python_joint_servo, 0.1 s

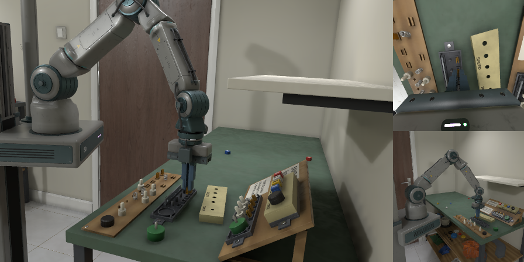R joints 15 45 -20 104 25 36 -118, 500 -254 843, 0 0 -100, 93 -37 0, 5. Torso joints 536. Base. Camera 451 -1056 1164, 8 98 -20, 100 -7 6
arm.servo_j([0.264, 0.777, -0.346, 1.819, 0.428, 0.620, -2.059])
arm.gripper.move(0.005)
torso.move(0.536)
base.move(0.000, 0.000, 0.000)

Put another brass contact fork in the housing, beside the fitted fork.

arm.servo_j([0.268, 0.786, -0.340, 1.818, 0.431, 0.609, -2.062])
arm.gripper.move(0.000)
